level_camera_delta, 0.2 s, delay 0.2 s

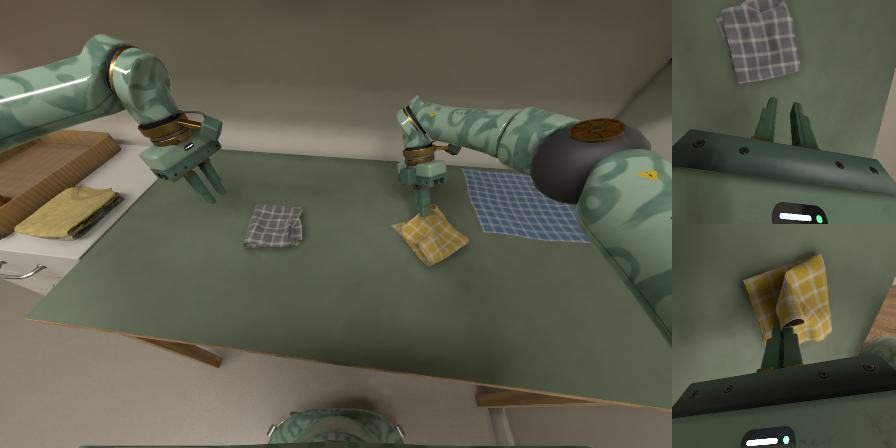R 214 404 380, 20 86 -46, 36 -50 -78, 2. L -251 313 345, 15 99 -4, -42 3 -91, 19. Base. Head 0 50. Camera 1253, 0 77 64, 100 0 0

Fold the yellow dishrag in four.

R494511510498500499498 L500500500 B500500500
